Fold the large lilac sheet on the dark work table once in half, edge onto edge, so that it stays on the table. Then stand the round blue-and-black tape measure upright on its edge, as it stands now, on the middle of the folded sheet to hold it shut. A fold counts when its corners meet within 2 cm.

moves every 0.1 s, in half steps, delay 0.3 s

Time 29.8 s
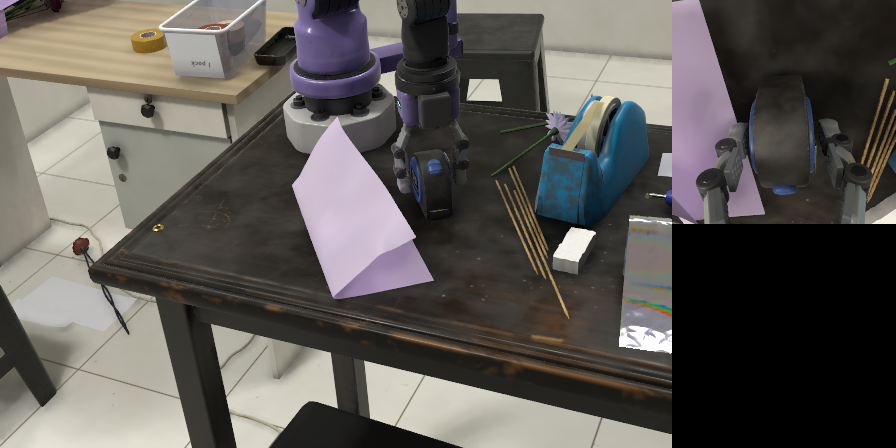C532 R515635487500600500599500513052

hold
hold
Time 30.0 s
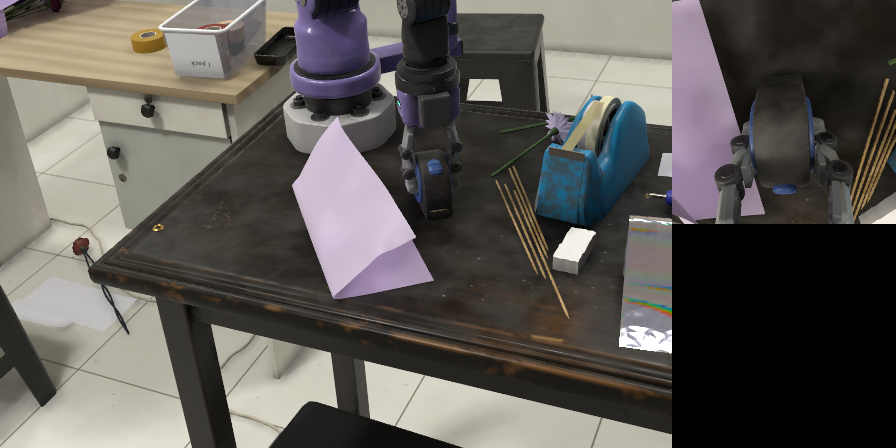C532 R515635487500600500599500513032

R500476500
R500448500
R500426498
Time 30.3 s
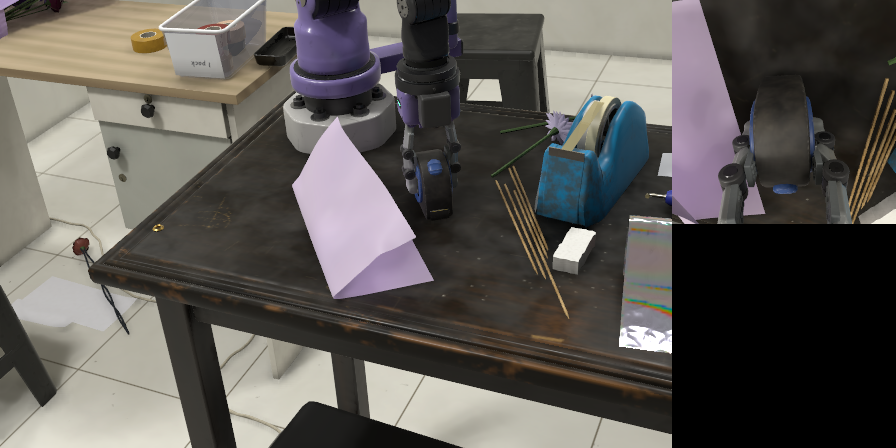C532 R515635487500600500599500513031

R498414498
R483416493500498500500
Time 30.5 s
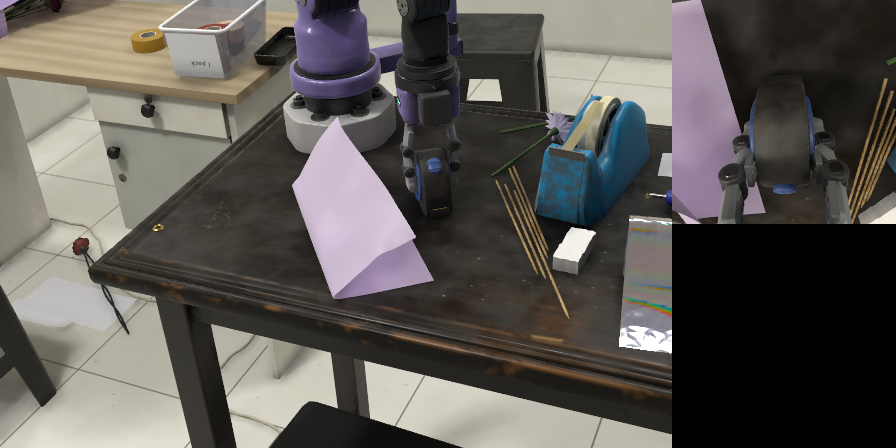C532 R515633487500600500599500513031

R466428484500496500500
R442458473502496500500
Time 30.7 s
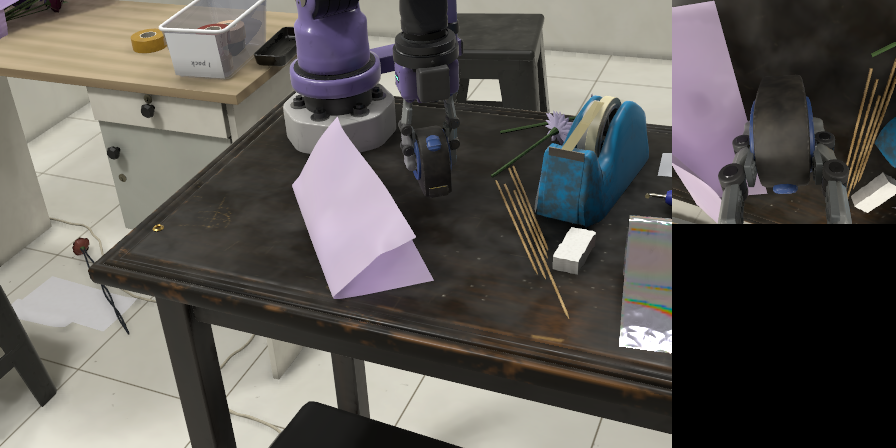C532 R515625487500600500599500513031

R423486466502494500500
R413498462500492502500
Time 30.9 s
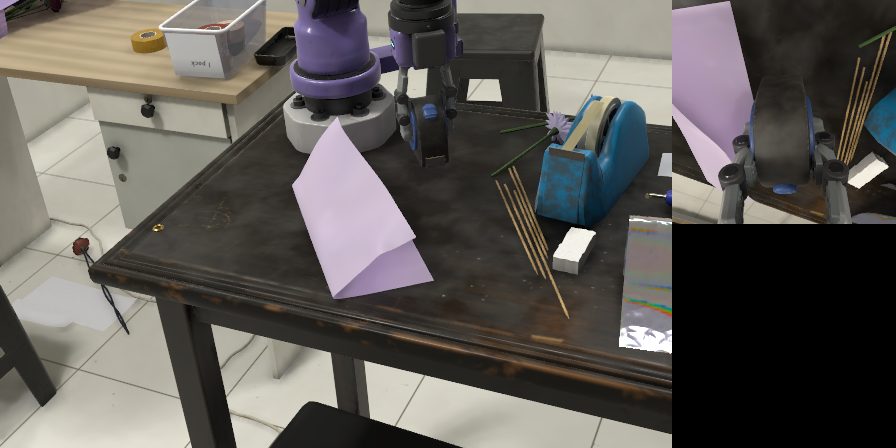C532 R513616486500600500599500514031

R415504463498494502500
R436530470500496502500
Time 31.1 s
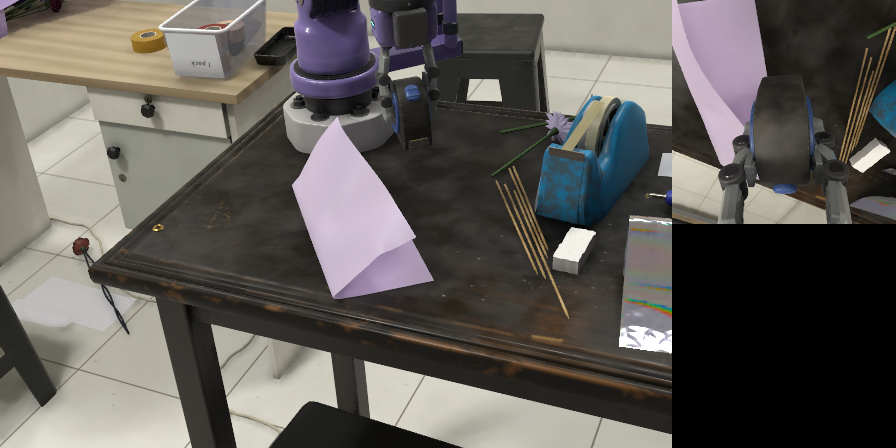C532 R507611484501600500599499515031

R461556481500496502500
R487566492
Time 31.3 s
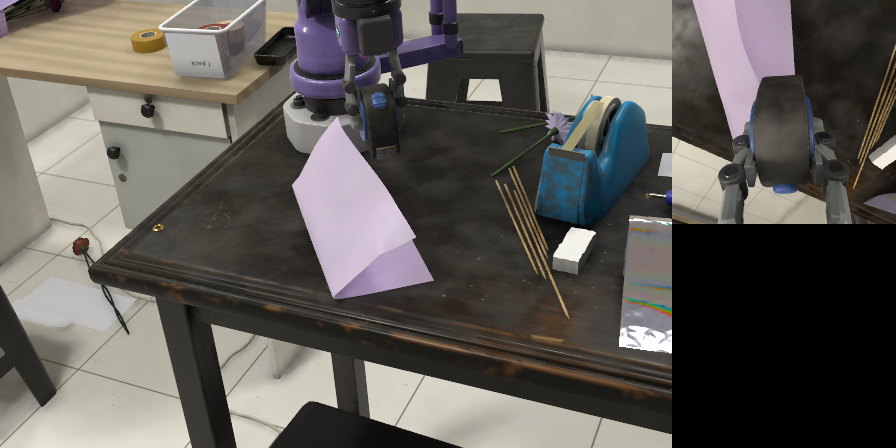C532 R498610479501600501598499518031

R506562499
R516554503
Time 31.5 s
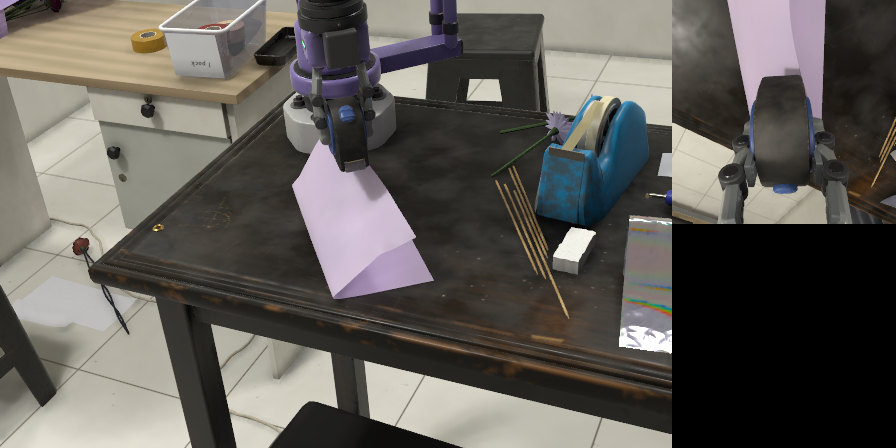C532 R491613476501600501598499519031

R515546505
R514536502
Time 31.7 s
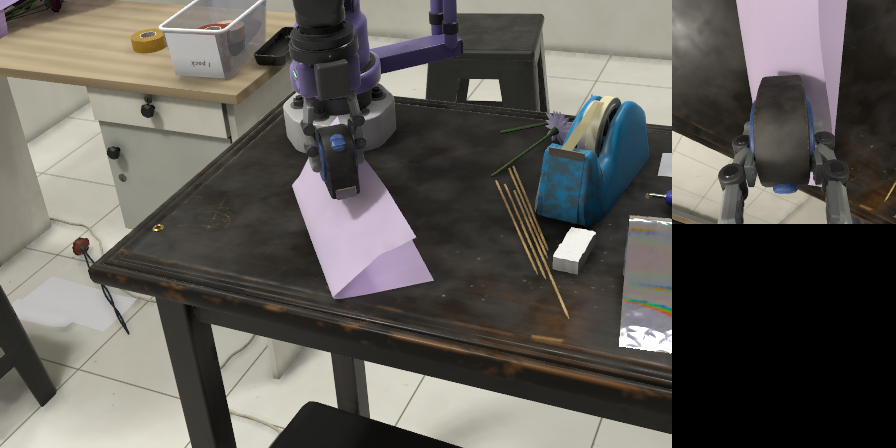C532 R489621475500600501598499520031

R510528502
R506520501
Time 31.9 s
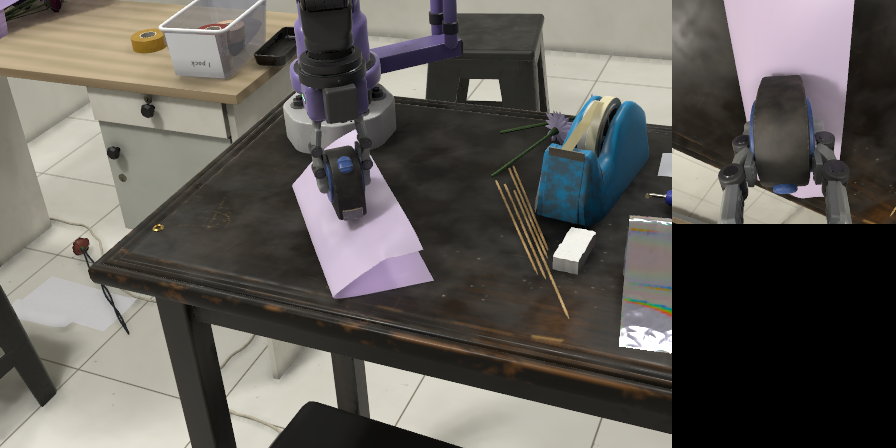C532 R491627475500600500598500520031

R502514502500500500526
hold
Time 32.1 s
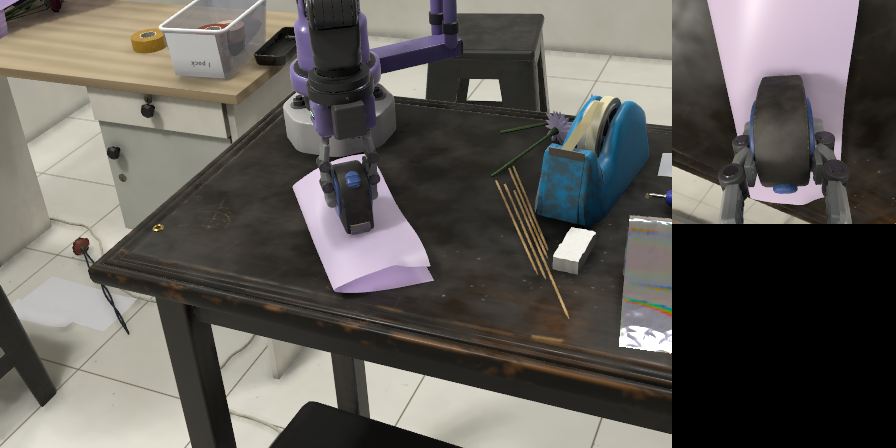C532 R492631476500600500598500520031

R500502500
hold
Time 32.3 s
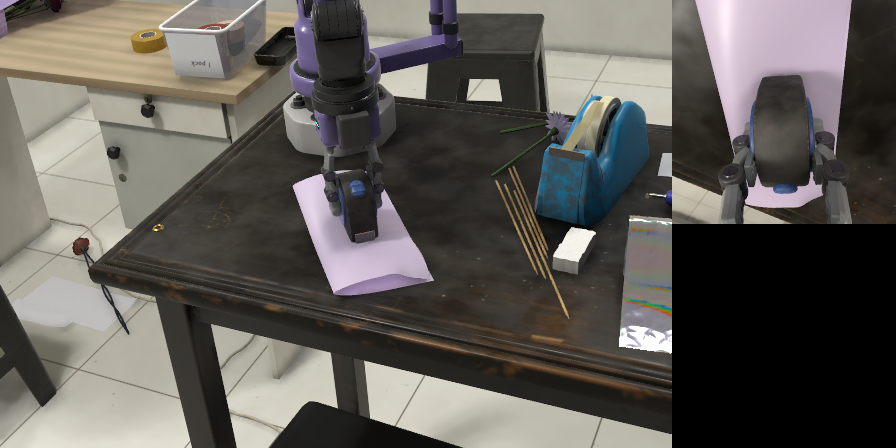C532 R493634476500600500598500521031

R500498500
hold
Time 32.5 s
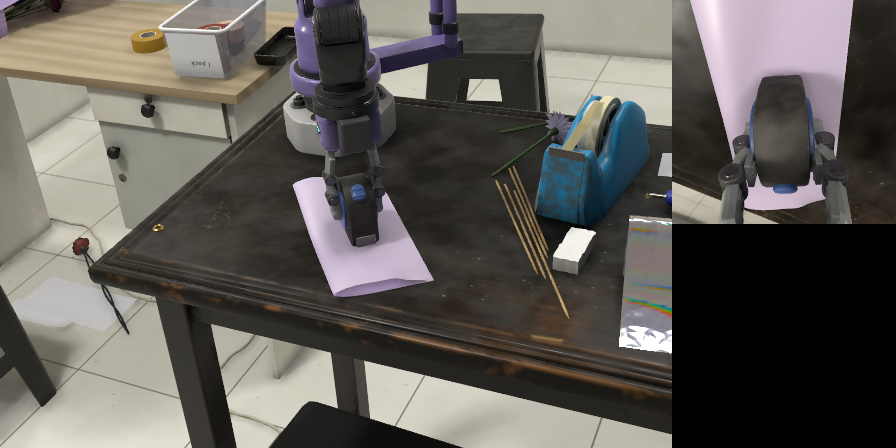C532 R493635476500600500598500521031

hold
hold
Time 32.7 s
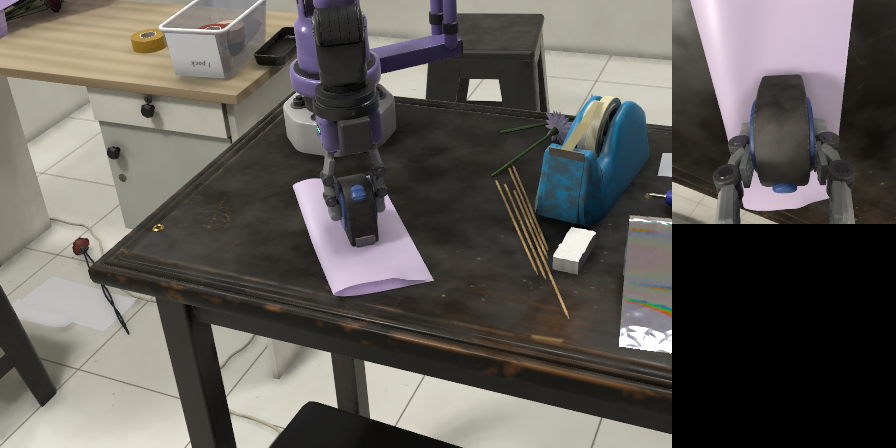C532 R493635476500600500598500521045

R500474500500500500505
R500442500
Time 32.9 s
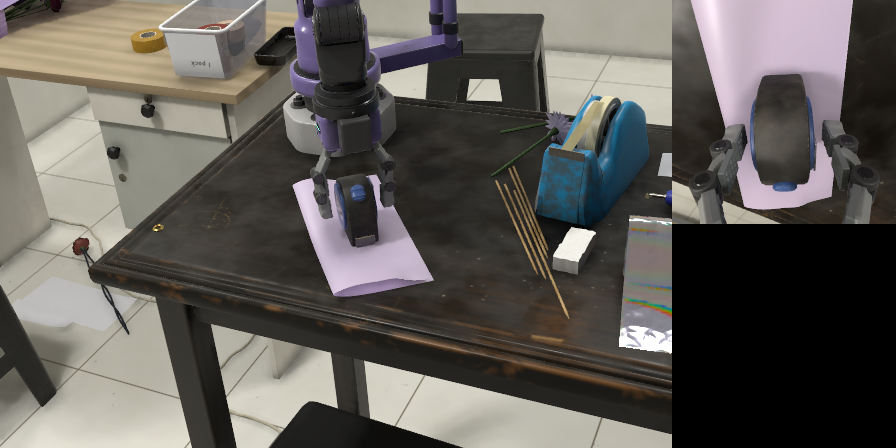C532 R493635476500600500598500521057

R506418501
R514406502
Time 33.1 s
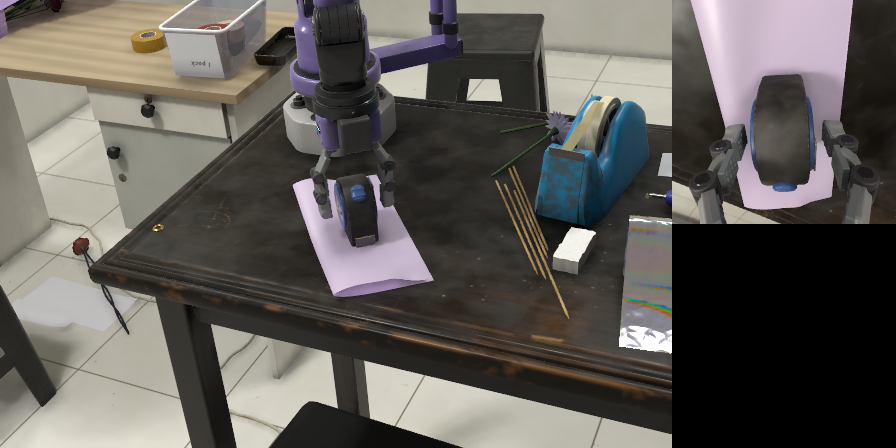C532 R493635476500600500598500521057

R526414505
R533434506
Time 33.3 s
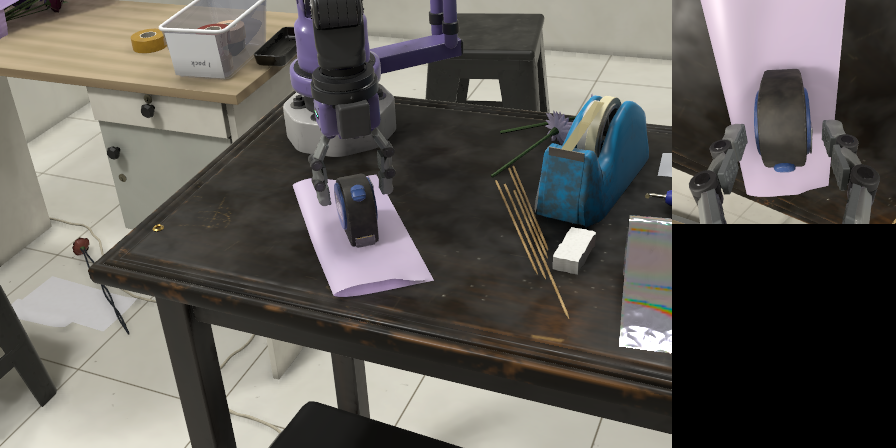C532 R493629476500600500598500521058

R533452506
R526466505
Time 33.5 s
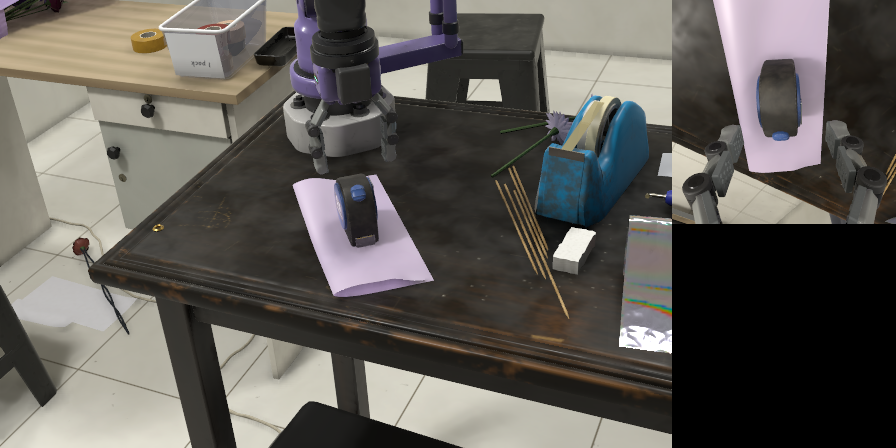C532 R494618476500600500598500520062

R514484502
hold
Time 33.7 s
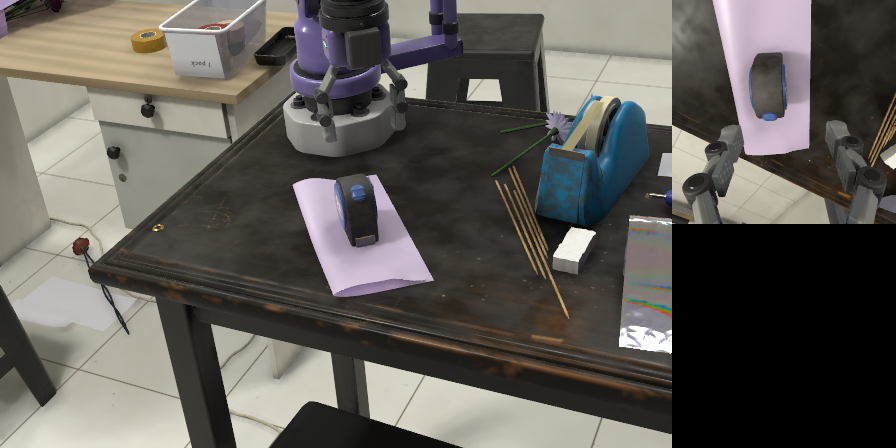C532 R498611477500600500598500520062

hold
R500500500
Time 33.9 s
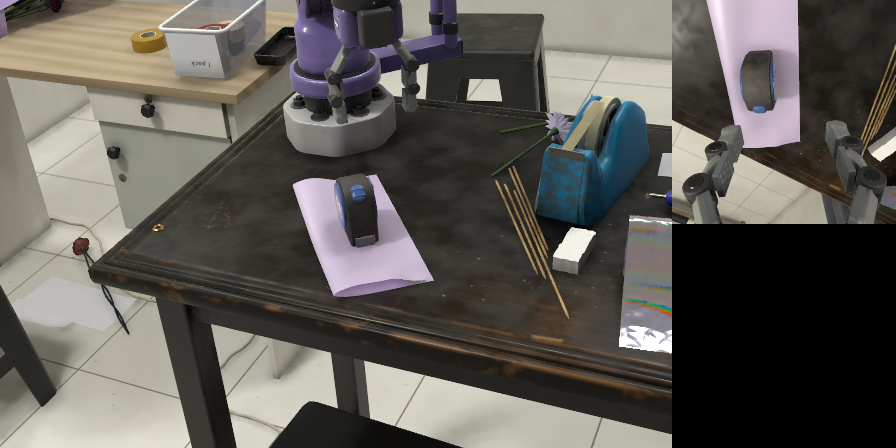C532 R501607478500600500598500520062

hold
hold
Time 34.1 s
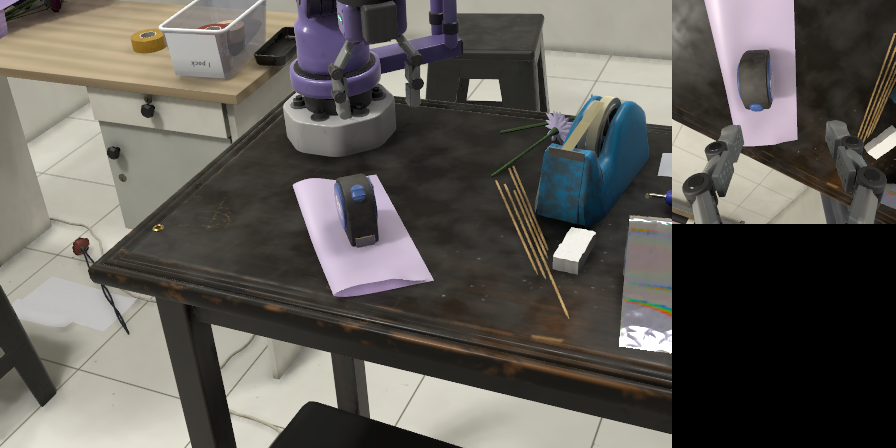C532 R501606478500600500598500521062

hold
hold
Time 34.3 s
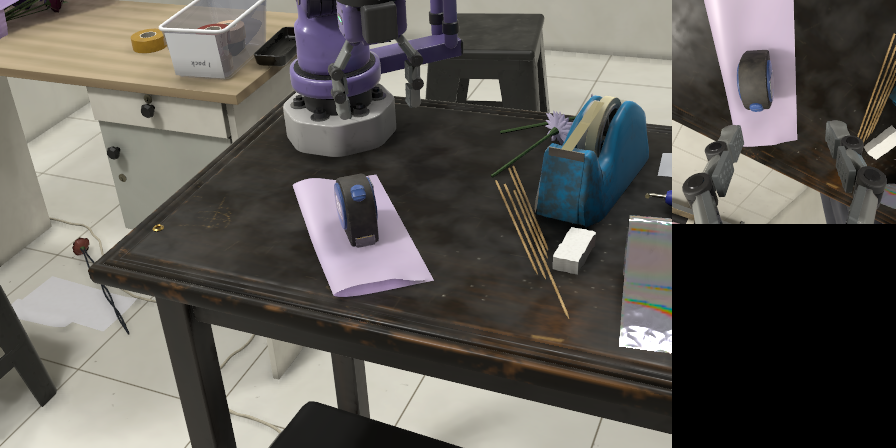C532 R501606478500600500598500521062

hold
hold
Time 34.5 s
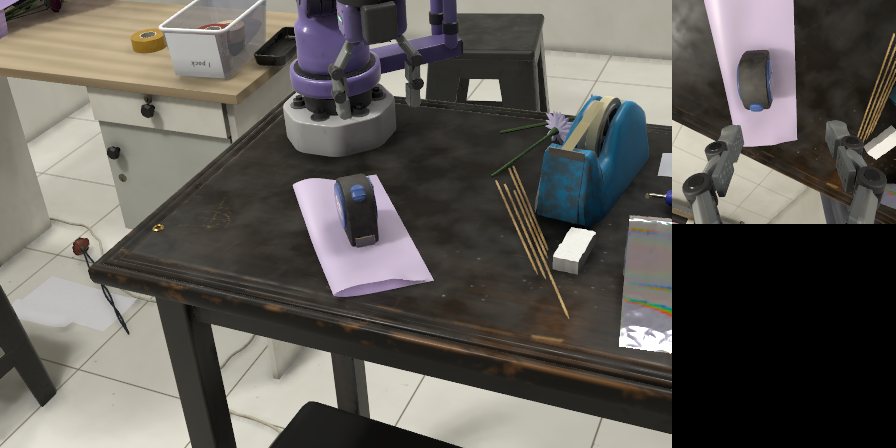C532 R501606478500600500598500521062

hold
hold
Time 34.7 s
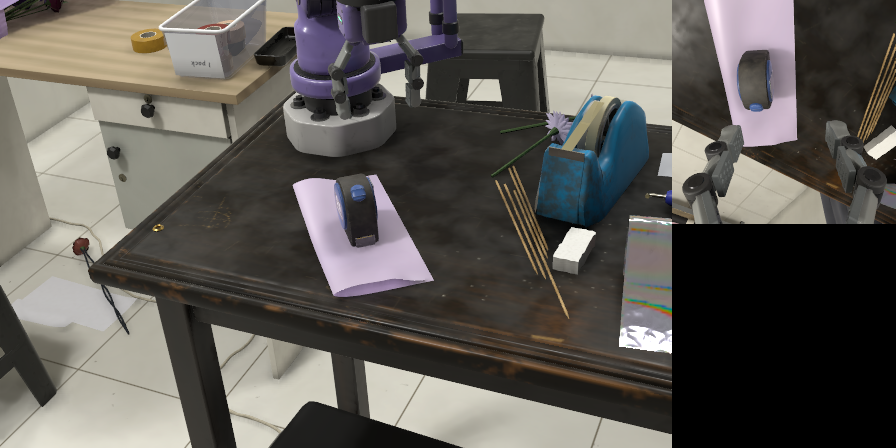C532 R501606478500600500598500521062

done
